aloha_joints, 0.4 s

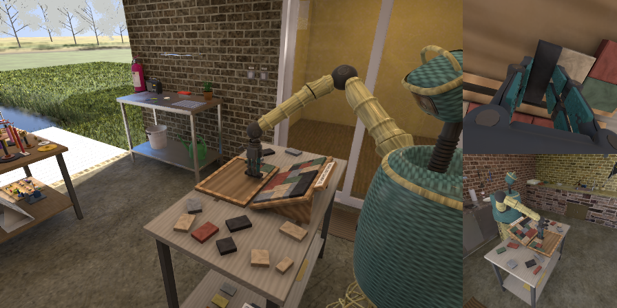R joints 135 33 27 102 -54 -55 -145, 751 -274 77, 0 0 -100, 2 -100 0, 31. Torso joints 566. Base. Camera 192 806 756, 49 -76 -43, -84 -54 -1
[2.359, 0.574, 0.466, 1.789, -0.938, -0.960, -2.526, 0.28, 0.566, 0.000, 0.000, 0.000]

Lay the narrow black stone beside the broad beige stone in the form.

[2.346, 0.571, 0.461, 1.790, -0.945, -0.943, -2.521, 0.19, 0.566, 0.000, 0.000, 0.000]
